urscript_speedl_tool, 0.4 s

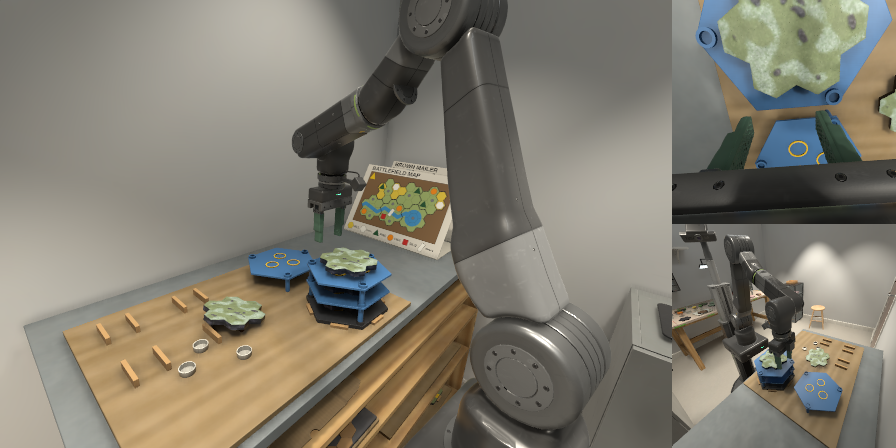R -5 282 753, -1 100 0, -66 -1 -75, 61. Base. Camera 458, 2 32 95, 100 -5 0

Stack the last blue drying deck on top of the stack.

speedl(in_tool([-0.198, -0.077, 0.067, 0.02, 0.01, 0.00]), a=5)
rq_move(180)
set_base([0.000, 0.000, 0.000])
